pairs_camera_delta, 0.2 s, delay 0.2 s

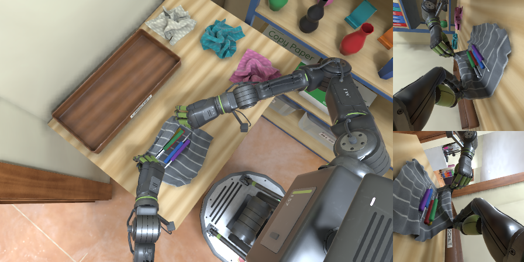R -51 -40 882, -71 -4 70, -60 56 -58, 0, tips 14 43 125, 21 52 126, 5 48 126, -13 47 122, -28 49 110. L -168 106 841, -57 -32 76, -58 81 -9, 0, tips 16 -42 123, 22 -55 125, 4 -54 125, -13 -50 122, -28 -52 110. Base. Camera 933, 1 -25 -97

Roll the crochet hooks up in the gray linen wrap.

R: position x=-21 y=-14 z=+8 rotation rx=-9.1 ry=+1.1 rz=-2.3 thumb thumb_x=+2 thumb_y=+17 thumb_z=-6 index index_x=+0 index_y=-10 index_z=-4 middle middle_x=+0 middle_y=-4 middle_z=-2 ring ring_x=+0 ring_y=+1 ring_z=+0 little little_x=+0 little_y=+0 little_z=+0 | L: position x=-22 y=-15 z=+9 rotation rx=-4.3 ry=+5.9 rz=-1.6 grip=+1 thumb thumb_x=+0 thumb_y=-8 thumb_z=-3 index index_x=-1 index_y=+7 index_z=-3 middle middle_x=+0 middle_y=+3 middle_z=-1 ring ring_x=+0 ring_y=+0 ring_z=+0 little little_x=+0 little_y=+0 little_z=+0 | base forward=+0 left=+0 turn_left=+0.0
